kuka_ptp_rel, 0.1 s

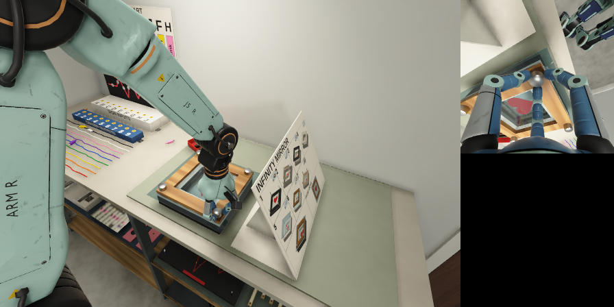R joints 43 10 127 10 37 -141, 251 -250 937, 0 0 -100, 0 100 0, 25, tips 0 -21 146, 19 10 147, -16 10 145. Torso joints 255. Base. Camera -141 -247 1445, 79 -7 -61, -7 -100 3

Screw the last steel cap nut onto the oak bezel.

PTP_REL {A1 -0.08, A2 -0.10, A3 0.12, A4 -0.01, A5 -0.04, A6 -9.98}
GRIP(24.1)
